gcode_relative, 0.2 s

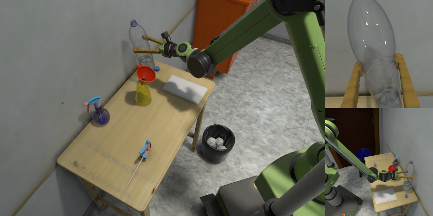R 855 463 240, 73 66 -20, 69 -69 23, 76. Camera -119 642 967, 60 -18 -78, -28 -96 0

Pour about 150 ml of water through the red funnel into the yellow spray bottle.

G91 G1 X-7.5 Y-17.4 Z5.5 A-5.4 B-4.0 C-2.8 S67.1
